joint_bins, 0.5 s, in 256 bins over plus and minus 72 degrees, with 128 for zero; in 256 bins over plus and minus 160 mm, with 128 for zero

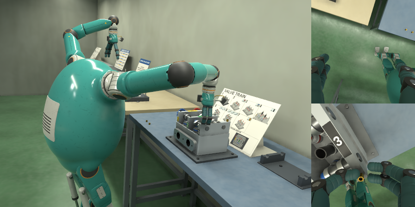R joints 71 107 -61 114 107 -85 157, 349 -441 1033, 0 0 -100, -66 -76 0, 12, tips 0 -14 129, 12 15 130, -12 15 130. L joints 166 97 -130 94 -60 111 -68, 337 430 1255, 0 0 -100, 0 -100 0, 126, tips 0 75 145, 12 -74 147, -12 -74 147. Torso joints 483. Base. Camera -558 -1203 1400, 61 76 -24, 79 -61 7

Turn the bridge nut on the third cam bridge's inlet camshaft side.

138 125 119 135 127 128 138 27 128 125 130 128 128 128 128 128 128 127 128 127 128 128 127 127 255 128 128 128 128 128 128 128 128 128 129 128 128 128
